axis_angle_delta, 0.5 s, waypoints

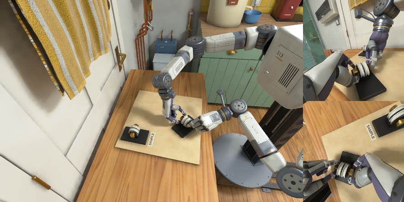R 549 -32 59, -76 17 -63, 64 34 -69, 16, tips 15 25 124, 15 69 126, 7 43 67, -10 41 59, -22 40 54. L 516 23 61, 60 -27 -75, -78 -41 -47, 15, tips 15 -25 124, 15 -67 126, 7 -44 65, -10 -41 59, -22 -40 53. Camera 779 467 730, -11 -69 -71, -98 20 -4

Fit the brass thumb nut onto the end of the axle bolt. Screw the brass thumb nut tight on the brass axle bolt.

right position: -0.2 -0.1 0.2; rotation: 0.48 -0.88 -0.01 34.2; gripper: 1.7; thumb: 0.0 0.0 0.0; index: 0.0 0.0 0.0; middle: 0.0 0.0 0.6; ring: 0.0 0.0 0.5; little: 0.0 -0.1 0.4
left position: 0.2 0.2 0.0; rotation: -0.47 0.88 0.00 40.9; gripper: 1.5; thumb: 0.0 0.0 0.0; index: 0.0 -0.1 0.0; middle: 0.0 0.0 0.4; ring: 0.0 0.0 0.4; little: 0.0 0.0 0.3
